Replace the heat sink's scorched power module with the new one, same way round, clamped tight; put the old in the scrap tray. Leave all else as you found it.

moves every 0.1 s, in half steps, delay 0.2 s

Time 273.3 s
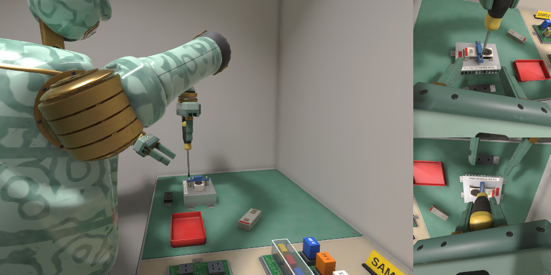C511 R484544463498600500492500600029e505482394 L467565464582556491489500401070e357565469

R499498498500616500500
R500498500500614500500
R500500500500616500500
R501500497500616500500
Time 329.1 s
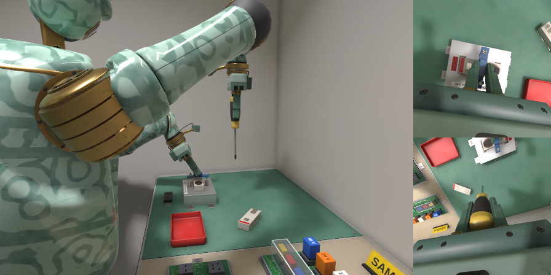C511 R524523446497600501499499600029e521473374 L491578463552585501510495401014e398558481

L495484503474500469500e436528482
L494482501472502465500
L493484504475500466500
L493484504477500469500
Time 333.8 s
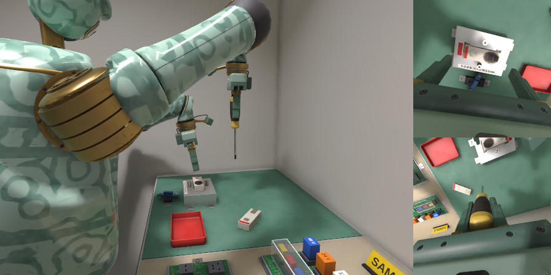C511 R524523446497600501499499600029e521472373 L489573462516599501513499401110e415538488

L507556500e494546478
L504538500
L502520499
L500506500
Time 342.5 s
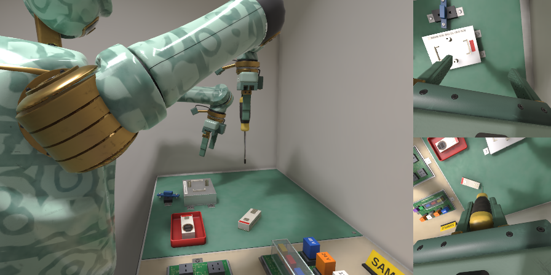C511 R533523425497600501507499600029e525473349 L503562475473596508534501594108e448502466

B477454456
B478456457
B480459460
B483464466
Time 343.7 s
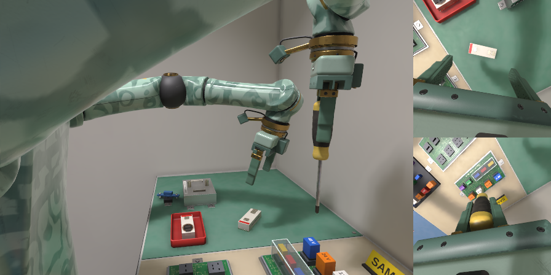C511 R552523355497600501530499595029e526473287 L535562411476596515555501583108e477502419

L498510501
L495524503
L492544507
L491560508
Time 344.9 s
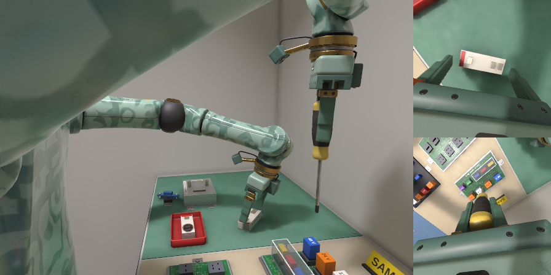C511 R552523355497600502530499595029e526473287 L530593415475596515555501584108e475521421

L498504501
hold
hold
L499498498500500500460
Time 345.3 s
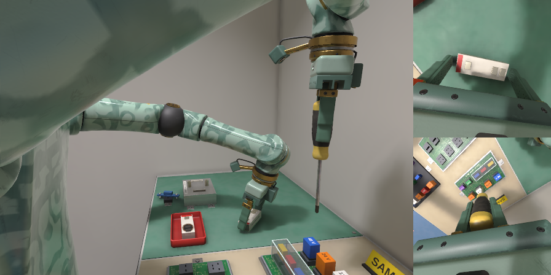C511 R552523355497600502530499595029e526473287 L530596415476596515555501584108e475522421

L499498498500500500460
L499498498500500500460
L499498498500500500490
L500498500500500500490
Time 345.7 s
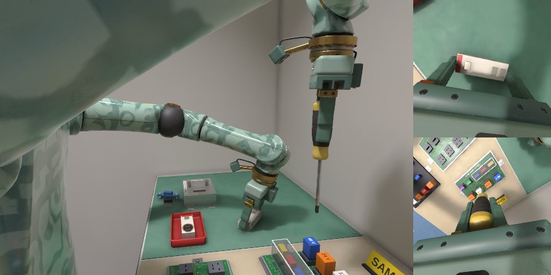C511 R552523355497600502530499595029e526473287 L530596415476596515555501584092e475522421

L500498500500500500490
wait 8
L499490498
L499478498
L497454499
L497432499500502500500
L499424494501512502500
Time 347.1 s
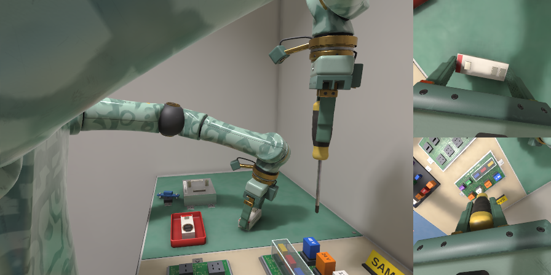C511 R552523355497600502530499595029e526473287 L530593415476596515555501583092e474519422

L498426489501526502500
L495446484500544500500
L493468481500560500500
L494484478501570502500e489494513
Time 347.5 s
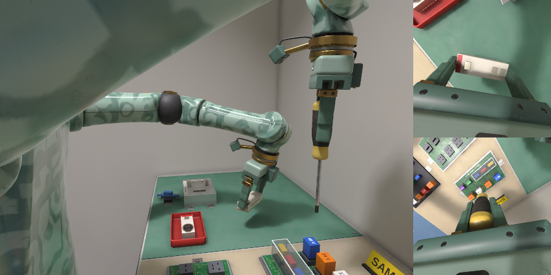C511 R552523355497600502530499595029e526473287 L530578414478596518566501575092e473511425

L495490473501576502500e489500513
L496494470500576500500e486508515
L496494470500576500500
L494494471500576500500
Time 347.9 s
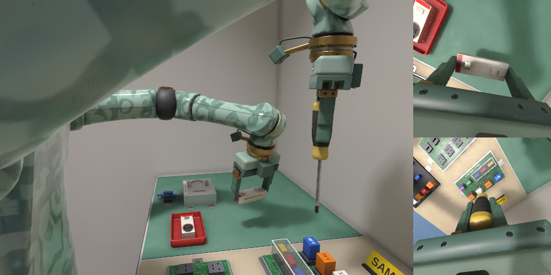C511 R552523355497600502530499595029e526473287 L529575408491596527595501530092e470511429

L494494471498576501500
L496494470498576501500
L497492467500576500500
L494494466500576500500
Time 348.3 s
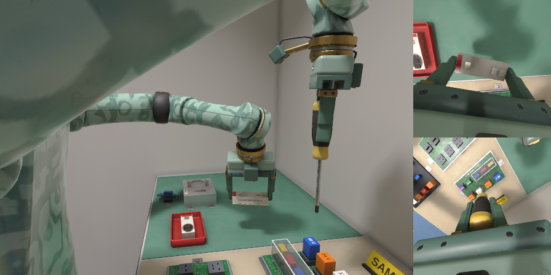C511 R552523355497600502530499595029e526473287 L528574402507596527596501472092e466516432

L494494466500578500500
L494494466500578500500
L494494466500576500500
L493494465500576500500
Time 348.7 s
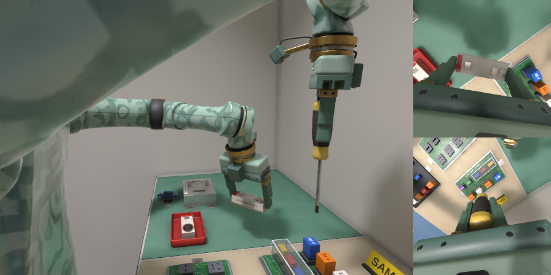C511 R552523355497600502530499595029e526473287 L527572395521596518565500424092e462521435

L491494466500576500500
L491494468500570500500
L492494470500562500500
L494496478500546500500
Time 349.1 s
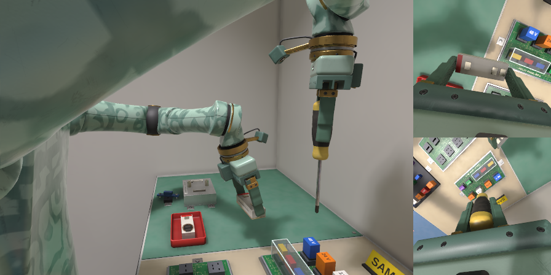C511 R552523355497600502530499595029e526473287 L525571387528596502507500400092e458525437

L495496487500530500500
L496496493500514500500
L499498498500504500500
hold
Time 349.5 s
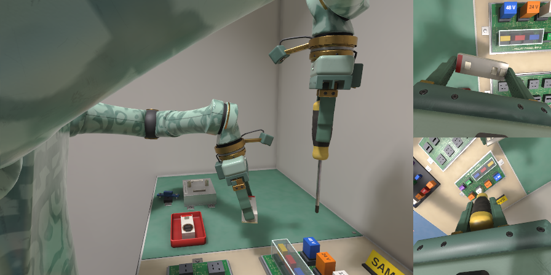C511 R552523355497600502530499595029e526473287 L525571384528596495483500402092e458527437

hold
hold
B502505505
B506513513
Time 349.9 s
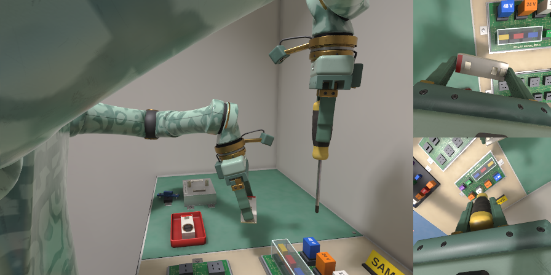C511 R552523355497600502530499595029e526473287 L525571384527596495482500402092e458527437

B510522522
B513530530
B515537536
B517542541
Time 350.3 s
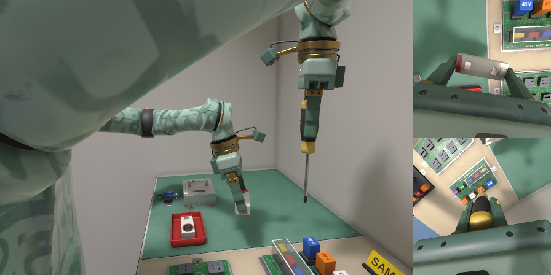C511 R548523377497600501523499597029e527473303 L519571403528596497490500401092e450527449

B518544544
B519545545
B518544543
B516540540
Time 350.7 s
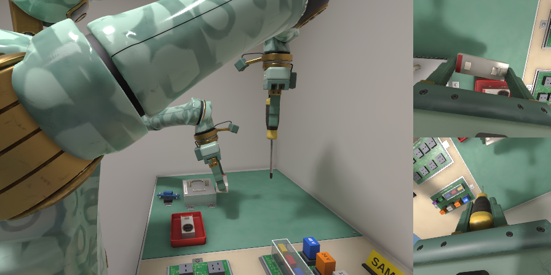C511 R539523410497600501511499599029e527473338 L507571433528596500501500400092e431527472

B514535535
B512528528
B509520519
B505511511
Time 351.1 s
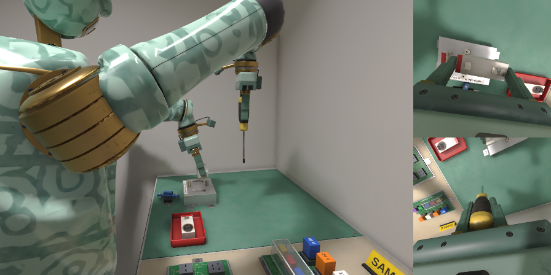C511 R526523441497600500500500600029e522473367 L491571460528596503513499401092e413527489

hold
hold
hold
hold
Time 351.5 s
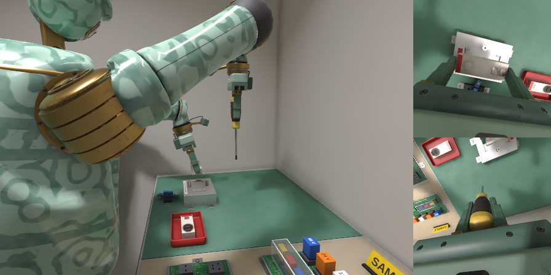C511 R524523444497600501499499600029e521473372 L490571463528596503514500401092e409527492

L498498501
hold
hold
hold
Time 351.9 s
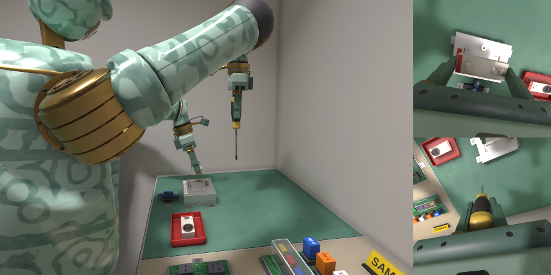C511 R524523444497600501499499600029e521473372 L490571463528596503514500401092e409527492

hold
L500508500
L502520499
L502536499500502500500
L502550499
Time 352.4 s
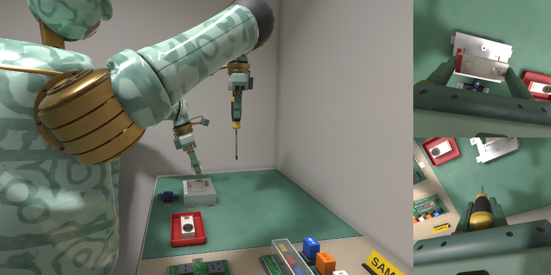C511 R524523444497600501499499600029e521473372 L490573463528596503514500401092e410529492

L502552499
L500544500
L500528500502502499500
L499514498502502499510
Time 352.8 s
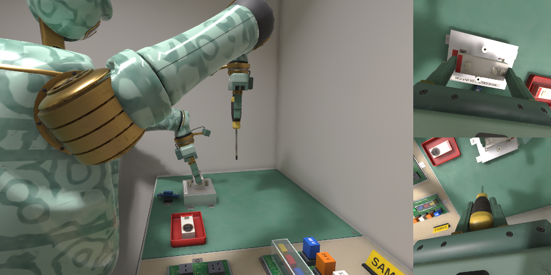C511 R524523444497600501499499600029e521473372 L491584463528596503513500401092e409535490

L499506498500500500508
hold
hold
hold
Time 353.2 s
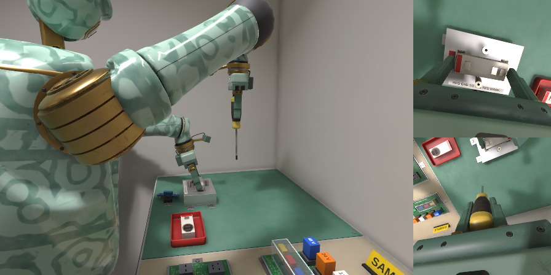C511 R524523444497600501499499600029e521473372 L491587463528596503513500401100e409536490

hold
L497488499
L495476499500500500497
L487458498500502500500
L480444498501504497484
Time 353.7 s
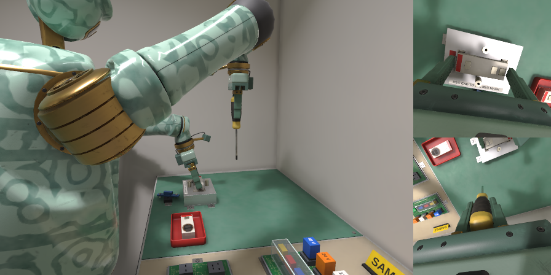C511 R524523444497600501499499600029e521473372 L490583463528596503512500401097e408535490

L460444496500508493500
L440456494498514489475
L417480493498522485500
L403502493498528480480
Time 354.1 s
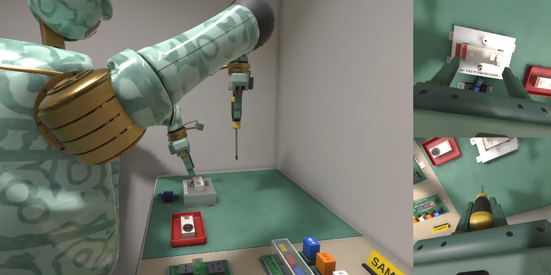C511 R524523444497600501499499600029e521473372 L482573462533594501506499400058e399530494

L402512491499528479500
L412512492499524482493
L435510492499518487500
L460506496500512493500
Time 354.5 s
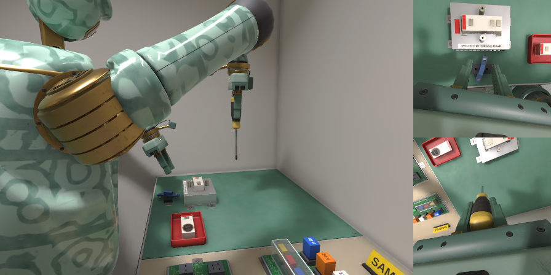C511 R524523444497600501499499600029e521473372 L462574461546588493487499401030e370531494

L482502497499506498500
hold
L499500498500500500500
L500500500
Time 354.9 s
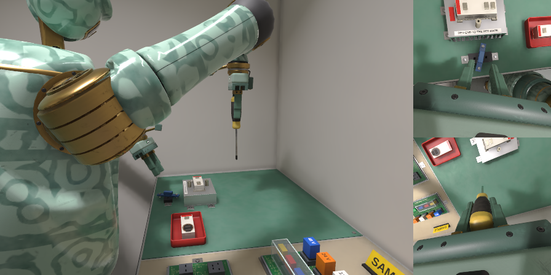C511 R524523444497600501499499600029e521473371 L457575460549587490481500402030e362529492

hold
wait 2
L503512498
L510528497500500500497
L517548497
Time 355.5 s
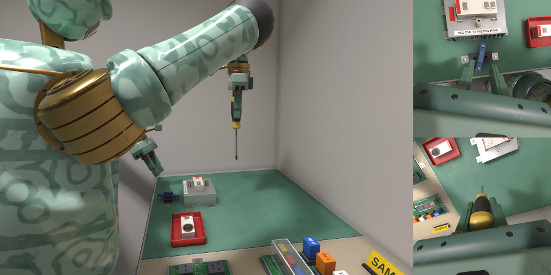C511 R524523444497600501499499600029e521473372 L457576461549587490481500402030e362529492

L523562496500500500497
L525560495
L520550495
L514532496
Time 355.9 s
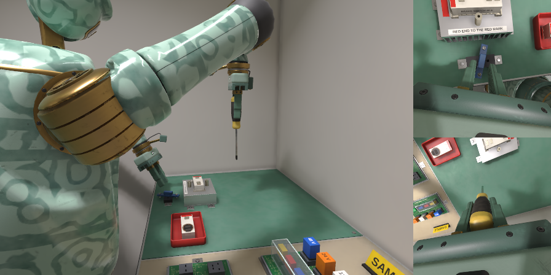C511 R524523444497600501499499600029e521473372 L462590460548587490481499402024e367537491

L508518498
L503506498
hold
hold
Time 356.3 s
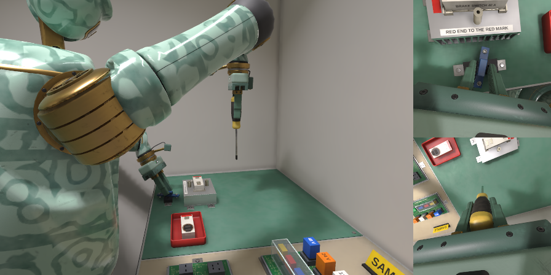C511 R524523444497600501499499600029e521473372 L464594459548587490481499402024e369540490

L500498500500500500497
hold
L500498500500500500497
hold
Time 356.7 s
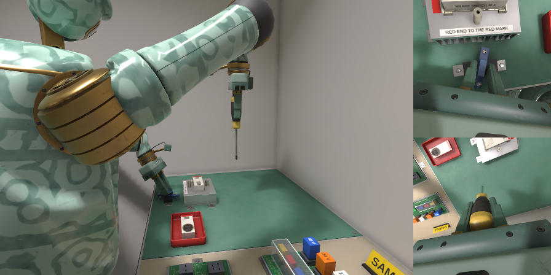C511 R524523444497600501499499600029e521473372 L464594459548587490481499402021e369540490

L499500498500500500497
hold
L499498498500500500497
hold
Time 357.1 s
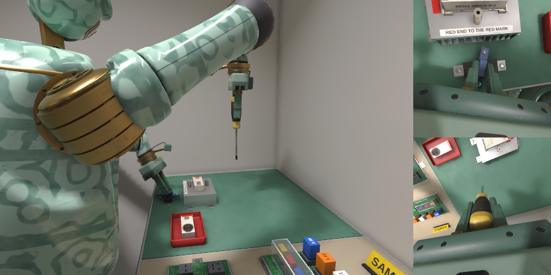C511 R524523444497600501499499600029e521473372 L464594459548587490481499402015e369540490

L500498500
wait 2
L497492499
L497482499
L500460500
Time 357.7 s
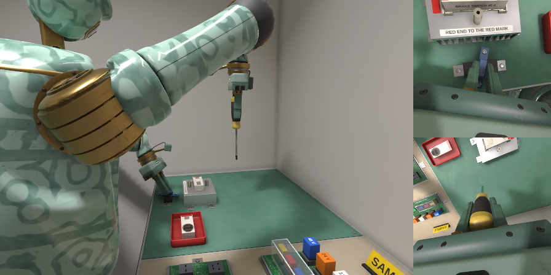C511 R524523444497600501499499600029e521473372 L464593459548587490481499402014e369540490

L504440500499498498500
L518430503495494499500
L538430505489488502500
L565446512482478501500
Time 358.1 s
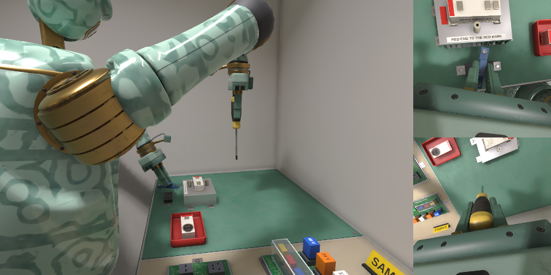C511 R524523444497600501499499600029e521473372 L466582460549586490483498401014e371536492

L586466516477470500500
L591486516476470498500
L581500515478472499500
L556512511484480500500
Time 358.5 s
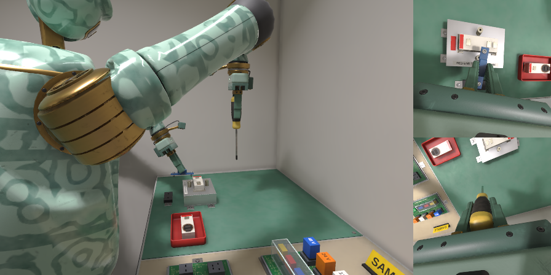C511 R524523444497600501499499600029e521473372 L485574463551585485505480402014e386536494

L532516507490488499500
L513516502
L503512501
hold
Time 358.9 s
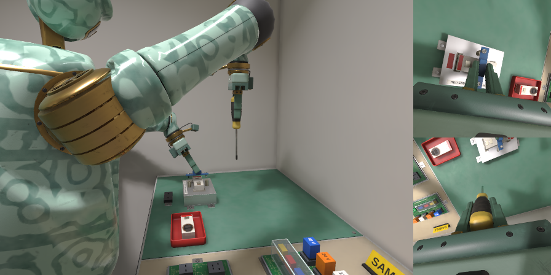C511 R524523444497600501499499600029e521473372 L491577464552584484513473404014e392539492

hold
hold
L499502498
L497506499502502499500
L497506499
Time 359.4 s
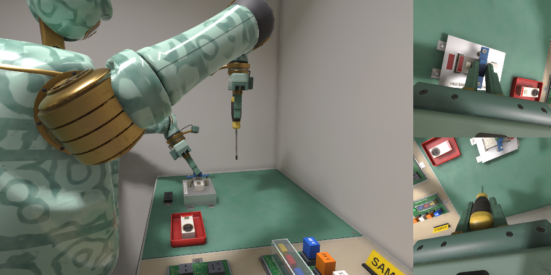C511 R524523444497600501499499600029e521473372 L491578464552584484512474404014e392539492

hold
L499500498
L499500498
hold
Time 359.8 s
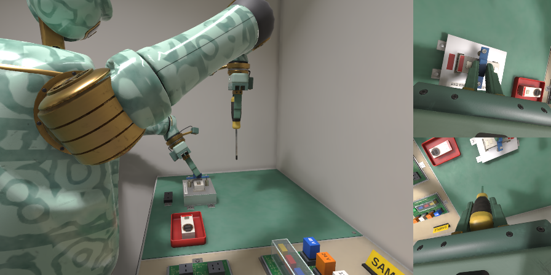C511 R524523444497600501499499600029e521473372 L491579464553584484512474404014e392540492

L500500500
hold
hold
L499498498505500501500
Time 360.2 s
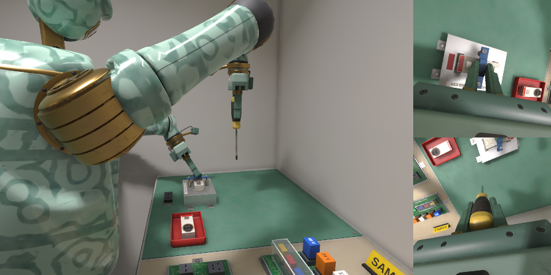C511 R524523444497600501499499600029e521473372 L491579464553584484512474404014e392540492

L498498497514500503500
L500498496518500503500
L500498496517498501500
L498498497517498501500
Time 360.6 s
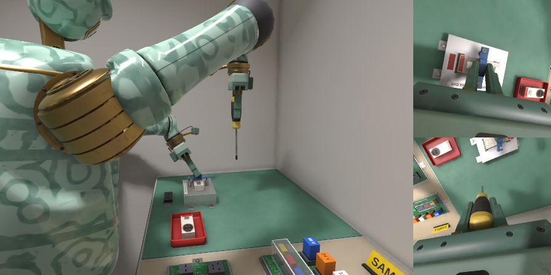C511 R524523444497600501499499600029e521473372 L491580464551586491512482402014e394539492

L499498498517500501500
L500498496518500503500
L500496496515498502500
L501496497510500501500
